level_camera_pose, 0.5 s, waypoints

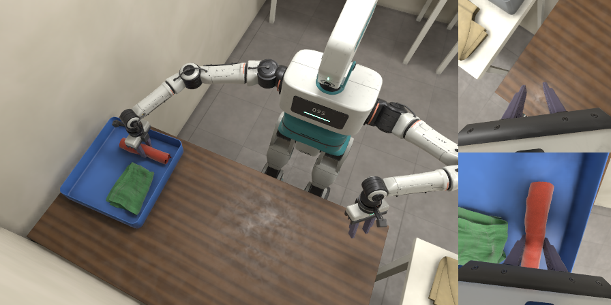R -415 1332 753, 1 100 0, 39 -1 92, 44. L 444 1196 327, 8 97 -25, -96 0 -29, 45. Base. Camera 1371, -2 87 48, 100 2 0
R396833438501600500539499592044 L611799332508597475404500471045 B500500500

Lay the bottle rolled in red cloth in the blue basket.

R393836431500600500539500592034
